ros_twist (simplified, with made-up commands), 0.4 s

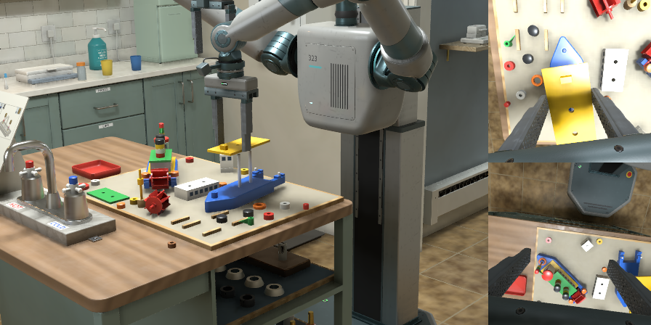R 364 -219 341, 0 0 -100, 0 100 0, 128. L 558 63 158, 0 0 -100, 17 -99 0, 71. Base. Camera 1737 1391 611, -65 -71 -27, -73 68 -3

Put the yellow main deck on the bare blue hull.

right_twist: {linear: {x: 0.000, y: 0.000, z: 0.000}, angular: {x: 0.00, y: 0.00, z: 0.00}}
right_gripper: {position: 0.128}
left_twist: {linear: {x: -0.003, y: 0.001, z: -0.023}, angular: {x: 0.00, y: 0.00, z: 0.00}}
left_gripper: {position: 0.061}
cmd_vel: {linear: {x: 0.000, y: 0.000}, angular: {z: 0.000}}
